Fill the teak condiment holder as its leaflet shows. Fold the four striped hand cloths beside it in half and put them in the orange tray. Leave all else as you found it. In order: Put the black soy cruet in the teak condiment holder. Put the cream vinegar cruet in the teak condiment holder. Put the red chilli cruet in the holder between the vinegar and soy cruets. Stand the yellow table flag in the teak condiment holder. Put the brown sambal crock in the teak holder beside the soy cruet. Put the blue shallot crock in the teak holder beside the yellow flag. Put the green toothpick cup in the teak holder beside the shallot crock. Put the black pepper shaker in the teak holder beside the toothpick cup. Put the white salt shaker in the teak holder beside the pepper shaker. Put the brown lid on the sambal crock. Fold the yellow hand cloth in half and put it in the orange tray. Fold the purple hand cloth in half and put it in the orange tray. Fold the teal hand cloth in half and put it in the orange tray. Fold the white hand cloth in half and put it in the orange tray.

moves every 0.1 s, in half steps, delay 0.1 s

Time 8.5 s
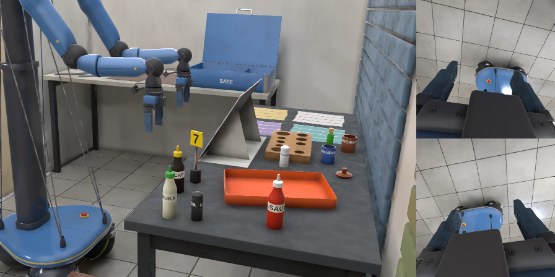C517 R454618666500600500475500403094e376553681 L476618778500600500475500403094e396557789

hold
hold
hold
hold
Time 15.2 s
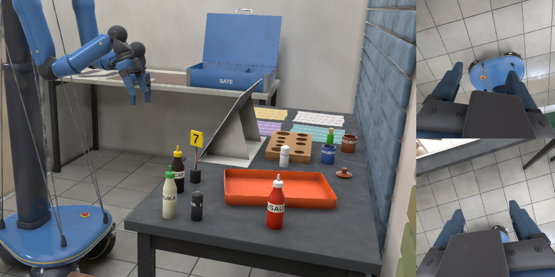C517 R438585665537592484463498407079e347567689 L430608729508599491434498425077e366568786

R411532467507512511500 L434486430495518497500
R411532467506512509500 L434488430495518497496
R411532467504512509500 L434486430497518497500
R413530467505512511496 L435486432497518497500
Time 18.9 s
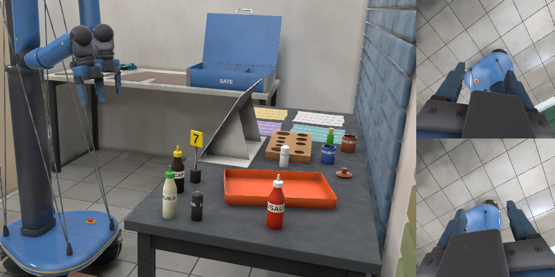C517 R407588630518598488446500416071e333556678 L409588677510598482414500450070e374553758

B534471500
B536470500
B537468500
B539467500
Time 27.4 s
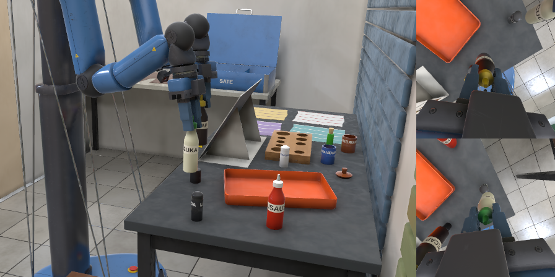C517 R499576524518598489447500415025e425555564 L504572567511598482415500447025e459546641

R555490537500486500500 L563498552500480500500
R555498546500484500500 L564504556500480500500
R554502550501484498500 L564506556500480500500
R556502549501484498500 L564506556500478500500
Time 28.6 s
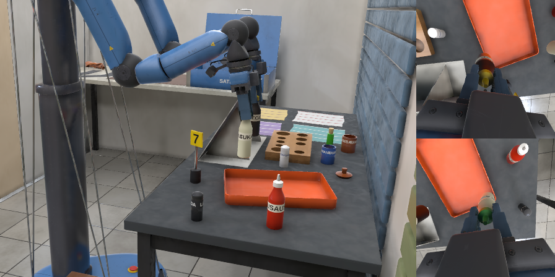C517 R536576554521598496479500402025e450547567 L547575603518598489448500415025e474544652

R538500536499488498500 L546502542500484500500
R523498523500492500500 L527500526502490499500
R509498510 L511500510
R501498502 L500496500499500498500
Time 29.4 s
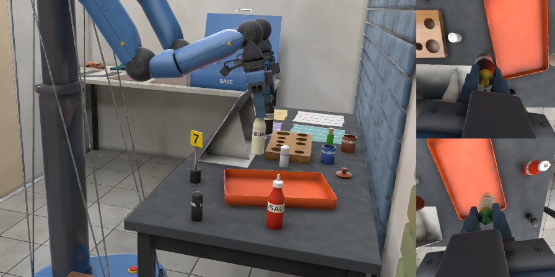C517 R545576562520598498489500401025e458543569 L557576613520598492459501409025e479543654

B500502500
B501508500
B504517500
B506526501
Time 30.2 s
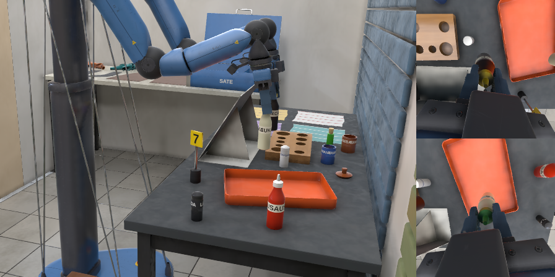C517 R553576577521598498489500401025e465543584 L564575627520598492459501409025e486543668

B513558501
B514561501
B514564502
B514566502
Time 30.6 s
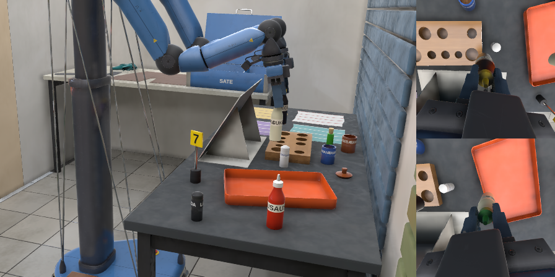C517 R565576601521598498489500401025e477543607 L577576651520598492459501409025e498543692

L501500504 B515566501
B515565501
B514563502
B513560502
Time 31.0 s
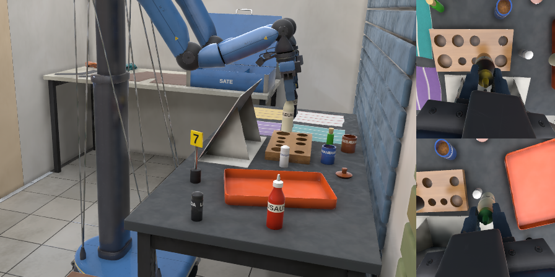C517 R579576629520598498490500401025e491543635 L591576680520598492460500409025e512543720

B512555501
B511550501
B510544501
B509538501
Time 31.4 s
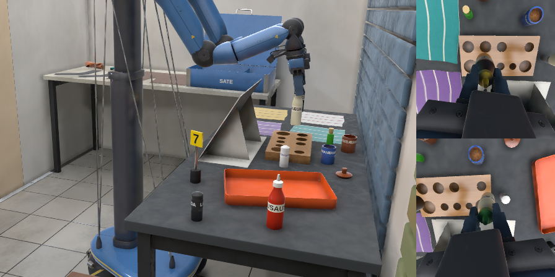C517 R591576653520598498490500400025e502543658 L602576703520598492460500408025e523543743

B507530500
B505521500
B503512500
hold
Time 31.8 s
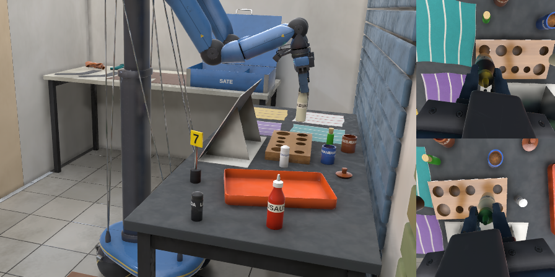C517 R598576666520598498490500400025e509543671 L609576717519598492460500408025e529543756

hold
hold
hold
hold
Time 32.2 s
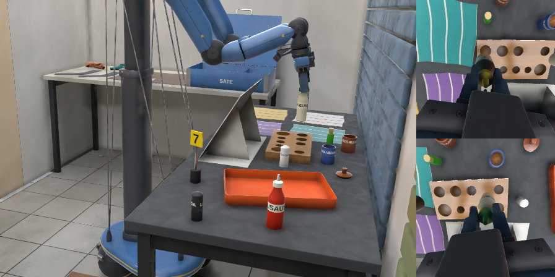C517 R597576666521598498490500400025e509543672 L608576716520598492460501408025e530543757

hold
hold
hold
hold
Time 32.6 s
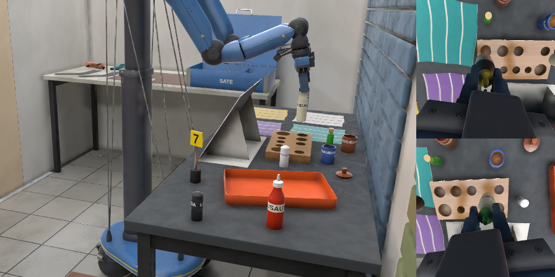C517 R598576667520598498490500400025e509543672 L609576717520598492460500408025e530543757

L497500497
L500512498
L501528498
L503544497500502500500
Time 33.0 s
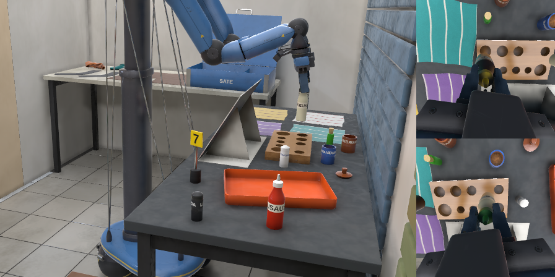C517 R597576666520598498490500400025e509543672 L609577716520598492460501408025e529543757

L505554495
L504558491498502500500
L504556491
L503556495
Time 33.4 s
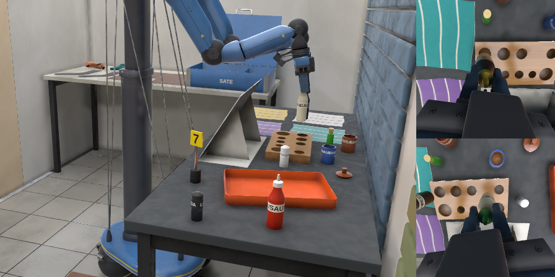C517 R598576667520598498490500400025e510543672 L610589715519598491459500409025e529543757

L501554498
L500542498
L498524500
L498508500
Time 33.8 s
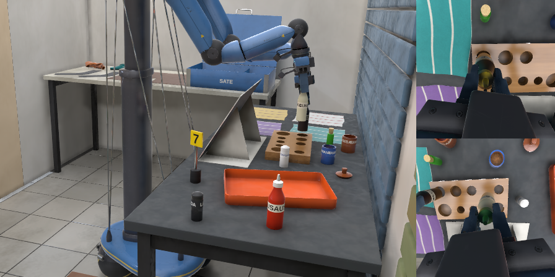C517 R598576666520598498490500400025e509543672 L611601714519598491459500409025e529543757

L498500500
hold
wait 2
L500498502
L501502504
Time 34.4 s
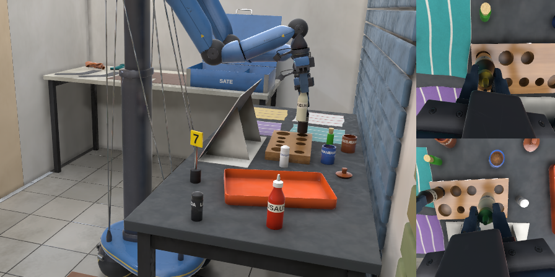C517 R598576667520598498490500400025e509543672 L610602714519598491459500409025e528543757

L501504504500502502500
L500506502
L500506500500500500500
L498506500
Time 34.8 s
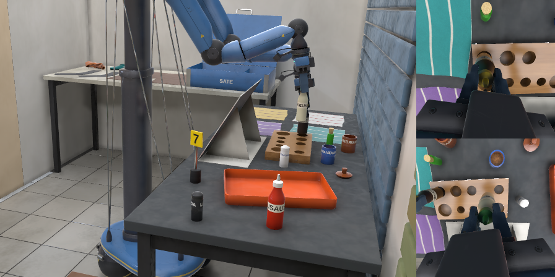C517 R598576667520598498490500400025e509543672 L611603715518598491458500409025e529543757

L498506500
L498506500
L498506500
L498506500
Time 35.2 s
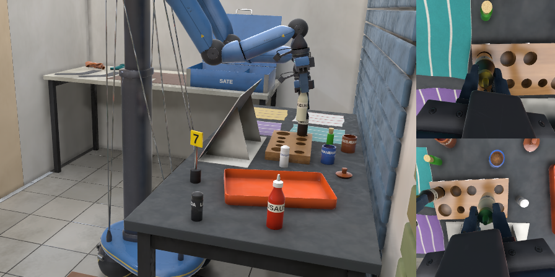C517 R598576667520598498490500400025e509543672 L611605715519598491458500409025e529543757

L500506500
L498508500
L500506500
L498506500
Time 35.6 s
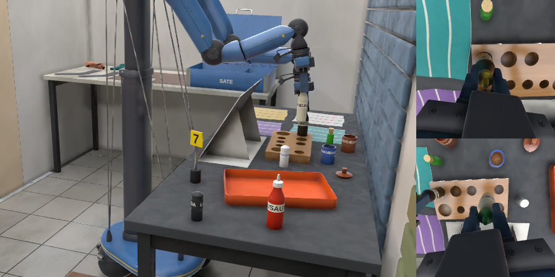C517 R598576667520598498490500400025e509543672 L611607715519598491458500409025e529543757

L498506500
L498506500
L500506500
L500506500
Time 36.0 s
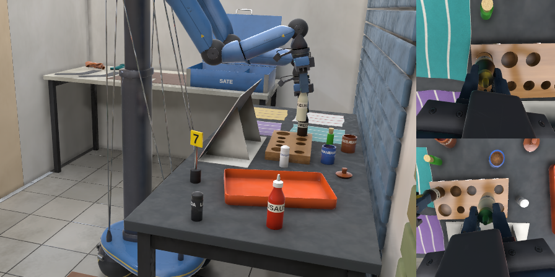C517 R598576667520598498490500400025e509543672 L611609715519598491458500409025e529543757

L498506500
L498506500
L500504500
L498502500
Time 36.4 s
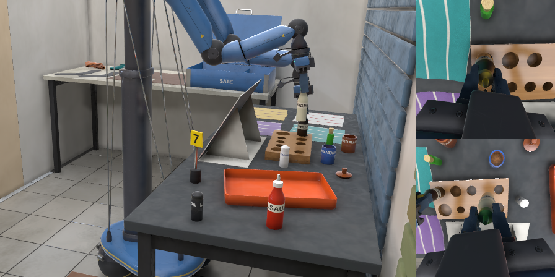C517 R598576667520598498490500400025e509543672 L611611715519598491458500409025e529543757

L498502500
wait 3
L498504500
L498506500
L498508500
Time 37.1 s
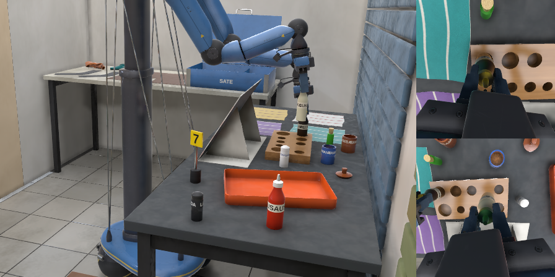C517 R598576667520598498490500400025e509543672 L611611715519598491458500409025e530543757

L498510500
hold
L500500500
hold
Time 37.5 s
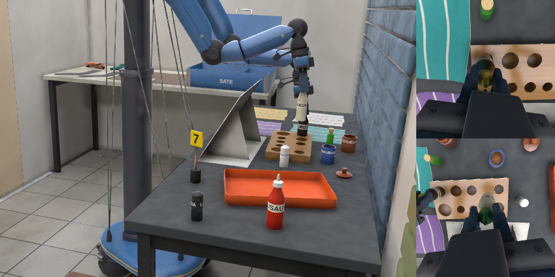C517 R597576667521598498490500400025e509543672 L611611715519598491458500409025e530542757

hold
hold
hold
hold
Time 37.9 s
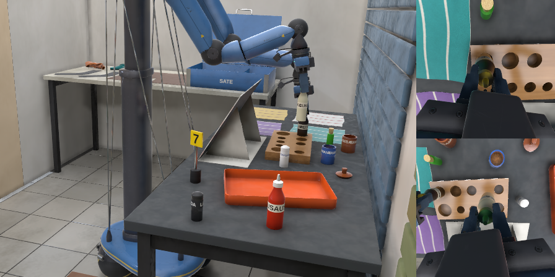C517 R598576667520598498490500400025e509543672 L611611715519598491458500409025e530543757

L498500500500500500523
hold
hold
hold
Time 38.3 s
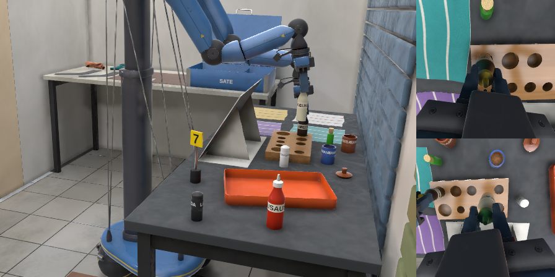C517 R598576667520598498490500400025e509543672 L611611715519598491458500409027e529543757

hold
hold
hold
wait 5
R502504508 L498486500
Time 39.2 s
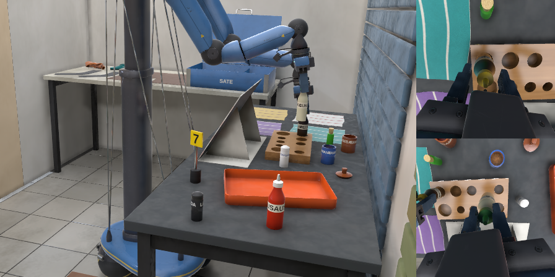C517 R598576667520598498490500400025e509543672 L611611715519598491458500409048e530543757

R506510517500498500500 L498472500
R508516525 L497460503
R509524529500498500500 L495454505
R509528529 L495452512
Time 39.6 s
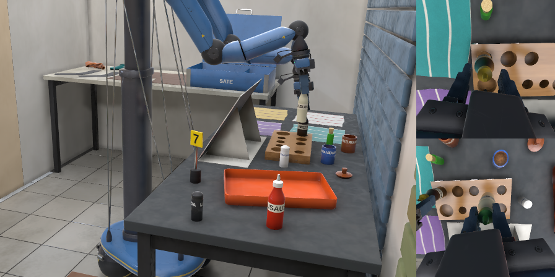C517 R599578670520598498491500400025e510543673 L610605715519598491458500409048e529543757

R509528527 L496454517
R508528525 L499458523
R507530527 L501460531
R507530527 L500462535
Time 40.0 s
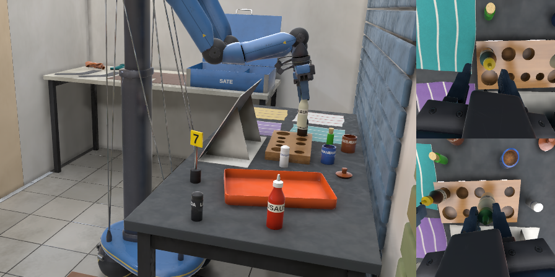C517 R601585676520598498492500400025e510542675 L610595718519598491458500409048e527545759

R506530525 L501464537
R505532519 L503462536
R503534514 L503462536
R502536508 L503462536
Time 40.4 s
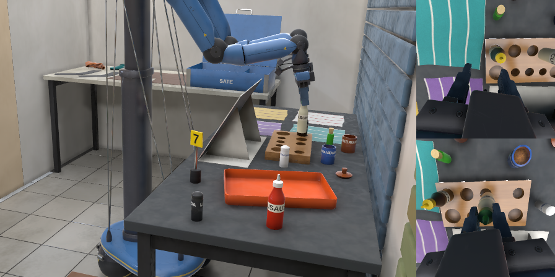C517 R602592681520598498492500400025e511542677 L610587727519598491458500409048e527545762

R501536504 L502464534
R498528500 L502474526
R498516500 L500484516
R498508500 L500492508
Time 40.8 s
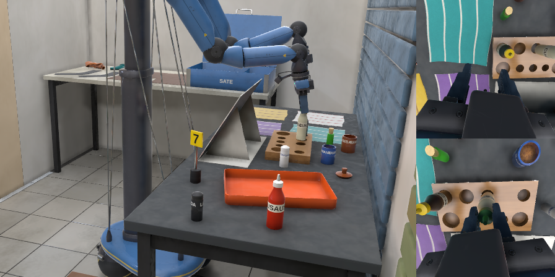C517 R603600682520598498492500400025e511542678 L611580734519598491458500409048e528545765

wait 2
R500498500
hold
R500500502
R499504502
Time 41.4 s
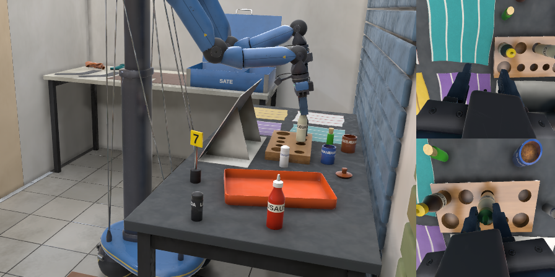C517 R603601682520598498492500400025e511542678 L611579735519598491458500409048e528545765

R499506502
R498506500
R500506500
R500508500
